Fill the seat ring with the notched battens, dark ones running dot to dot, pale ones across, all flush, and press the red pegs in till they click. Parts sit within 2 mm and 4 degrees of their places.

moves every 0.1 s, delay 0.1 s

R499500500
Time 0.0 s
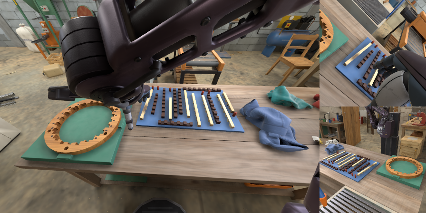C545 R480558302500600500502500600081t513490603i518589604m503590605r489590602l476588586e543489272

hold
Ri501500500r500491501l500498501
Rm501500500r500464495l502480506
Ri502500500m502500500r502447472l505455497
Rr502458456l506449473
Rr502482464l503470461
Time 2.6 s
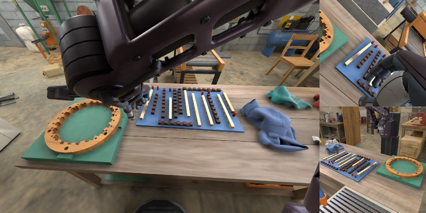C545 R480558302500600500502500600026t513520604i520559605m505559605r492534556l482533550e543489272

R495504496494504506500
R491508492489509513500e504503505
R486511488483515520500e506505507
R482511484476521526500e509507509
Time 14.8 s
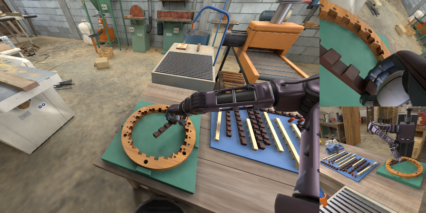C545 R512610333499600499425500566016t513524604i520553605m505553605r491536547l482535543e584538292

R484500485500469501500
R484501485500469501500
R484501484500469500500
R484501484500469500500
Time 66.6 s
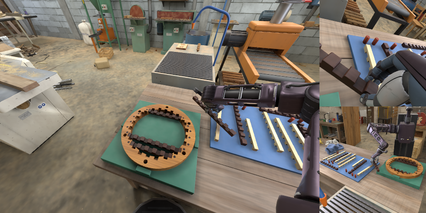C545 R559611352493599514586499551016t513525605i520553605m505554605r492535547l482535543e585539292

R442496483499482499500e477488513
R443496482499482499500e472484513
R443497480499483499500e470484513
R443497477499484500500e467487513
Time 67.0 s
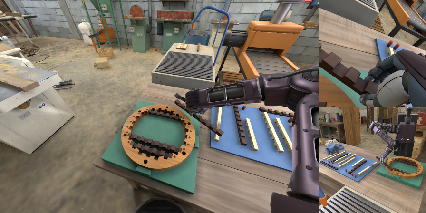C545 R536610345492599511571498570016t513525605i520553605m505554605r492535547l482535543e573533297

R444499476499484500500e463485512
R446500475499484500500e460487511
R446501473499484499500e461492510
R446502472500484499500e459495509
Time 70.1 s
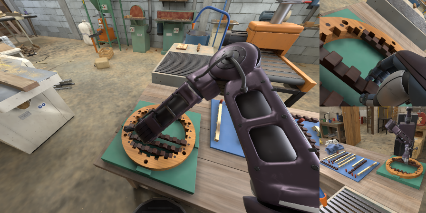C545 R489616322491599504531499595016t513525605i520554605m505553604r491536547l482535543e538530306

hold
R499501499
R499499499
R500499499500498501500
R500499500499496501500
R500500500t500510497i500495499m500496498
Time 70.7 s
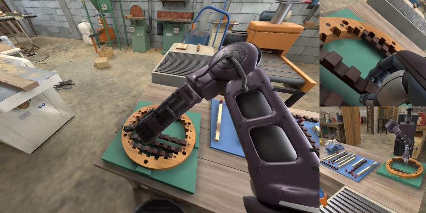C545 R490616322490599504529499596016t513525605i520554605m505553604r491536547l482535543e539530305

hold
R499502499
R499503499
R499504499
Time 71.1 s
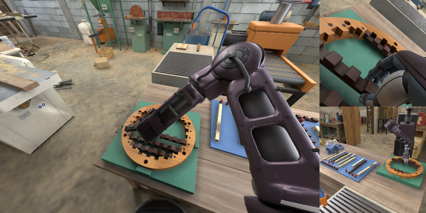C545 R490617322490599502527501596016t513525605i520554606m505553604r491536547l482535543e539531306

R499503499
hold
hold
R500500500
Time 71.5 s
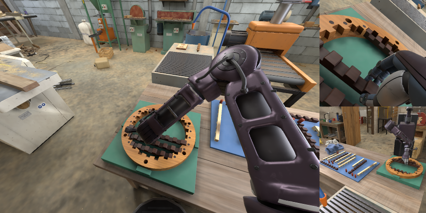C545 R490618322490599503527500596016t513525605i520554606m505553604r491536547l482535543e539532306

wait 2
R499501499
R499503499500500499500
R499505499
R499505499
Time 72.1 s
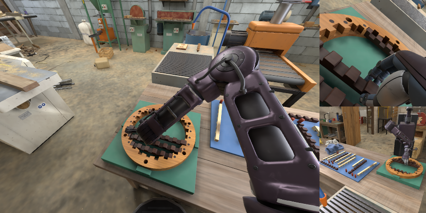C545 R489619322490599502527500596016t513525605i520554606m505553604r491536547l482535543e538533306

R499505499500500499500
R499505499t499507498i500496499m500497499
Rt500502500i500499500m500499500
Rt500499500i500501500m500501500
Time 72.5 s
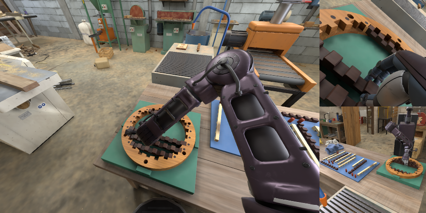C545 R489621322491600502527500596017t513524605i521554606m505554605r491536547l482535543e538534307

Rt500497500i500503500m500503500
Rt500497500i500504500m500504500
Rm500502500
R500500499t500497500m500499500
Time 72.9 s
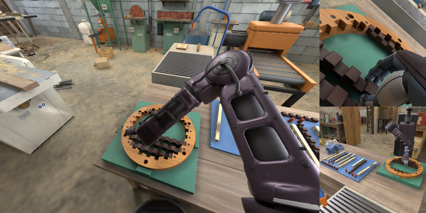C545 R489621322491600502527500596021t513524605i520558606m505557605r491536547l482535543e538534307

Rt500496500m500499500
R499499499t500496500
R499494498t500495500
R499488498e500488496
R499481498
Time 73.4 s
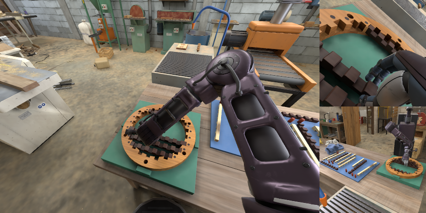C545 R489620322491600502527500596023t514521604i520558606m505556605r491536547l482535543e538532306

R499478499t500499500
R500479500r500499502l500500501
R500484500t499501500m500501500r500499503l500499503
R500491499t499502500r500498506
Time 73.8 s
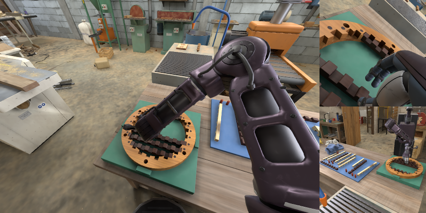C545 R490612322491600502527500596026t514519604i520558606m505556605r491535548l481535543e540526304

R499496499m500502500l501499504
Rr500500503l500500503
Rr500500502
Rr500500502l500500501
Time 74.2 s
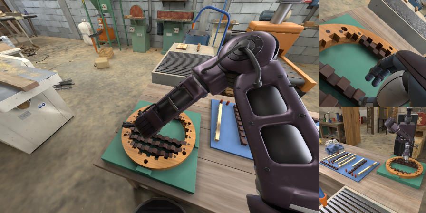C545 R490610322491600502527500596025t513521604i520558606m505558605r491534553l481534548e540525304

Rl501500501 B499498501
B496493505
Rr500500501 B491485510
Rl500499501 B487476516
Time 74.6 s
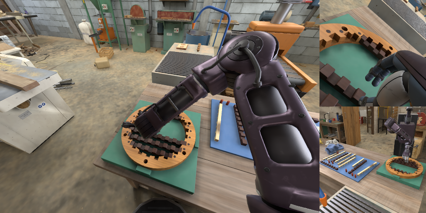C545 R490610322491600502527500596025t513521604i520558606m505558605r491534555l482534549e541525303

B483468521
B479460526
B475454530
B473448534
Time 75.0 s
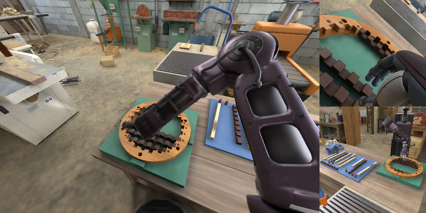C545 R490610322491600502527500596025t513521604i520558606m505558605r491534556l482533550e542525302

B471444537
B469440540
B468437541
B467436542
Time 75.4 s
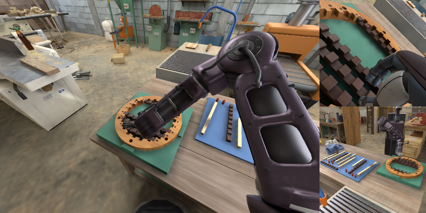C545 R490610322491600502527500596025t513521604i520558606m505558605r491534556l482533550e542525302

B467436542
B468437541
B468438541
B470443538
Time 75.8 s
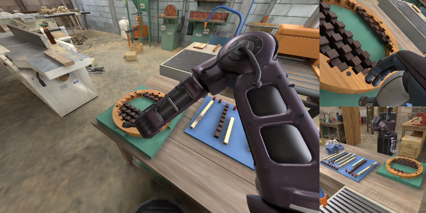C545 R490610322491600503527500596025t513521604i520558606m505558605r491534556l482533550e542526303

B472446536
B475452531
B478458528
B481465524
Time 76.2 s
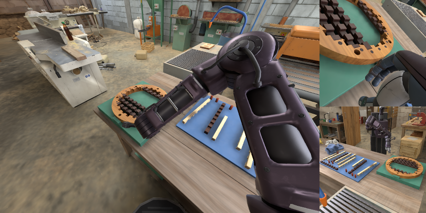C545 R489610322491600502527500596025t513521604i520558606m505558605r491534556l482533550e541525303

B485472519
B489480513
B493488508
hold
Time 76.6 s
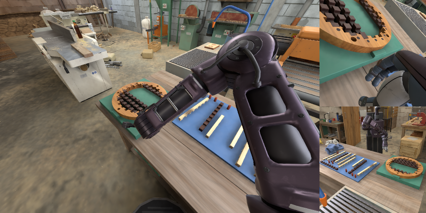C545 R489610322491600503527500596025t513521604i520558606m505558605r491534556l482533550e539526304

hold
hold
hold
hold
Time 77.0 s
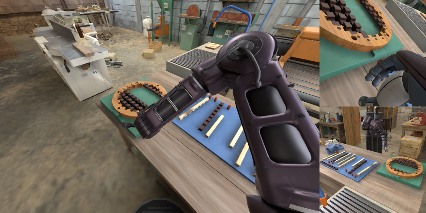C545 R490610322491600502527500596025t513521604i520558606m505558605r491534556l482533550e540525304

hold
hold
R505495502t500499500
R512491505500501500500
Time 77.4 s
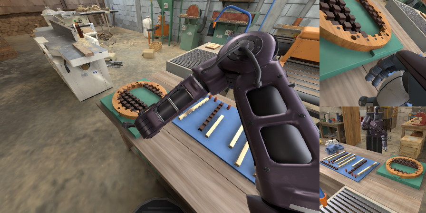C545 R490610322491600502527500596025t513521604i520558606m505558605r491534556l482533550e541525303

R524492510500502500500
R534497514500503499500
R544501518500503499500e539499493
R551502520500504499500e543500490
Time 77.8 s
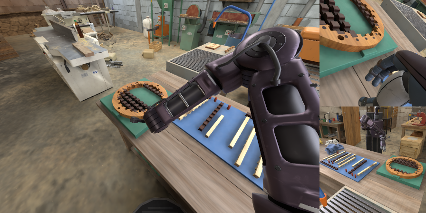C545 R500608327492600502530500595026t513520604i520558606m505558605r491534556l482533550e553524301

R555503520500504499500e547502487
R556503519500505499500e554513485
R556503518500505499500e558523482
R556503518500505499500e556528479
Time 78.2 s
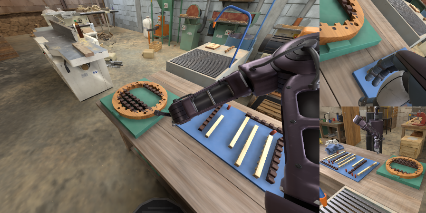C545 R522609334492600502535500593026t513520604i520558606m505558605r491534556l482533550e573528296

R556503517500505499500e550526476
R557503515500505498500e546526473
R557503514500505498500e542526471
R558503512500505499500e535524471
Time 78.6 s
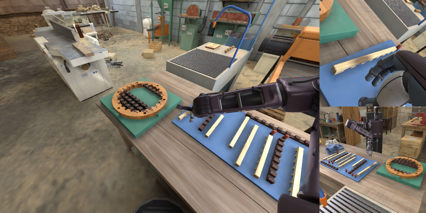C545 R544611341494600502541500591026t513520604i520558606m505558605r491534556l482533550e592539285

R557503511500505499500e531521470
R558503510500505499500e525516472
R558503508500505499500e521517474
R558503507500505499500e519514474
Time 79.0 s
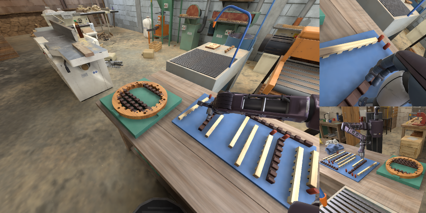C545 R567612345495600502547501588026t513520604i520558606m505558605r491534556l482533550e602545274

R559504505500505498500
R559503504500505498500
R559503501500506499500
R558503499500506499500
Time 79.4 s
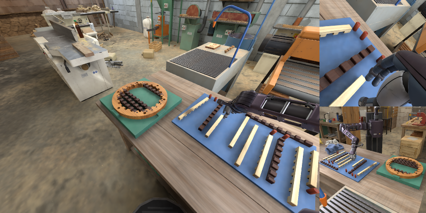C545 R591614347496600502553500585026t513520604i520558606m505558605r491534556l482533550e607549266

R558503497500506499500
R559504496500506498500e505504489
R558504493500506498500e504502491
R558503492499506499500e502501494
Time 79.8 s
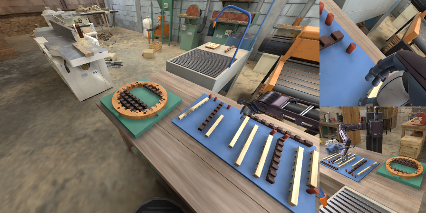C545 R614615346498600502560500580026t513520604i520558606m505558605r491534556l482533550e609551262

R558503489499506499500
R557503487500505499500
R556504484500505498500
R555503483500506498500
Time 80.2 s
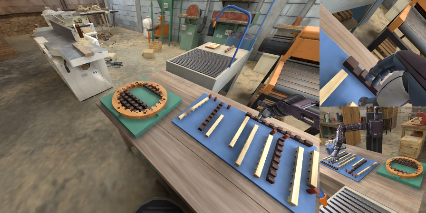C545 R637617342498600501566500576026t513520604i520558606m505558605r491534556l482533550e610553260

R548503483499506499500
R539504485499505499500
R526508489
R516511493
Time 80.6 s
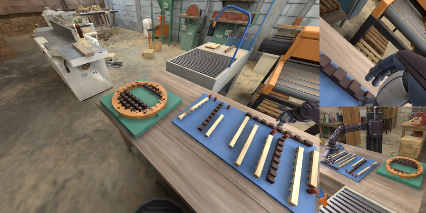C545 R655619336499600500571501571026t513520604i520558606m505558605r491534556l482533550e609556262

R506508496500501499500
hold
hold
hold
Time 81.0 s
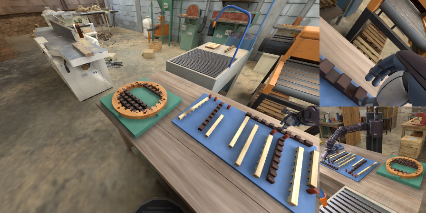C545 R658621334500600500571500570026t513520604i520558606m505558605r491534556l482533550e609557262

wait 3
R498498500
hold
hold
R498499499
hold
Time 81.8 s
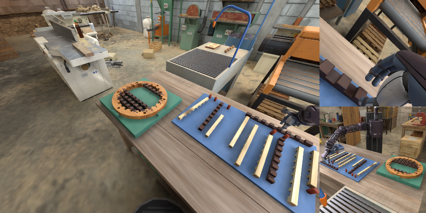C545 R658621335500600500571500570026t513520604i520558606m505558605r491534556l482533550e609557262

R498500499
R498504498
R497510497
R498513497
